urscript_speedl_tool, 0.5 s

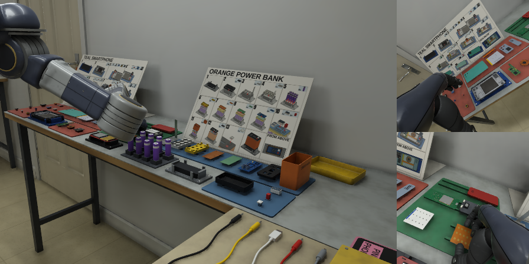R -254 376 1161, -30 93 24, 64 1 77, 23, tips 17 20 107, 17 72 108, 6 45 64, -10 42 58, -22 41 52. L -773 149 1336, 0 100 0, -64 0 -76, 96, tips 15 12 123, 21 -106 124, 4 -106 125, -13 -107 122, -28 -104 102. Base. Camera 385, 1 29 96, 100 -3 0

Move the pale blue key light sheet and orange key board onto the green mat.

speedl(in_tool([0.001, 0.000, -0.001, 0.00, 0.00, 0.00]), a=5) # right
rq_move(183) # right
set_thumb([0.001, -0.007, 0.001]) # right
set_index([0.000, 0.010, 0.001]) # right
set_middle([0.000, -0.001, 0.010]) # right
set_ring([0.001, -0.002, 0.007]) # right
set_little([0.000, -0.003, 0.005]) # right
speedl(in_tool([0.000, 0.000, 0.000, 0.00, 0.00, 0.00]), a=5) # left
rq_move(0) # left
set_thumb([0.000, 0.000, 0.000]) # left
set_index([0.000, 0.000, 0.000]) # left
set_middle([0.000, 0.000, 0.000]) # left
set_ring([0.000, 0.000, 0.000]) # left
set_little([0.000, 0.000, 0.000]) # left
set_base([0.000, 0.000, 0.000])
